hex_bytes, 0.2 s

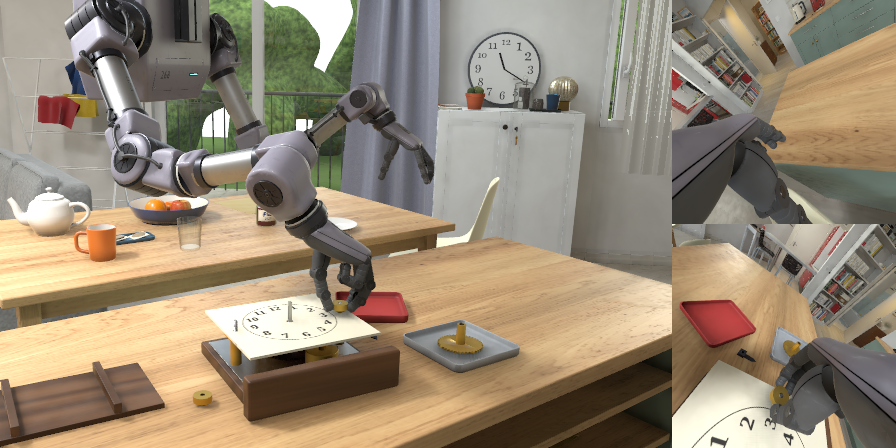R 15 357 979, -1 100 -1, 95 1 32, 20, tips 14 28 124, 22 65 125, 5 62 126, -12 43 56, -28 40 51. L 180 275 1679, 0 100 0, -95 0 30, 96, tips 15 12 123, 26 -105 124, 5 -106 125, -16 -106 122, -40 -102 103. Base. Camera 1301, 1 23 97, 100 -2 0

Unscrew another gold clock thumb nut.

7FC7FE7FC8127FECBCC8E8047F47F980180F7FC80080D7FA800800800800800800800800800800800800000800800800800800800800800800800800800800800800800800800
